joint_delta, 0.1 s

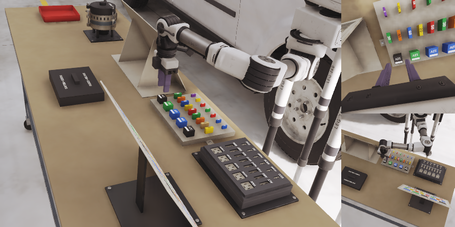R joints -32 101 83 104 78 94 107, 695 -174 69, -1 0 -100, 0 100 0, 38. Torso joints 588. Base. Camera 1222 896 687, -40 -75 -52, -90 42 9

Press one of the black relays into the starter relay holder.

R499486517508520483497500 B500500500
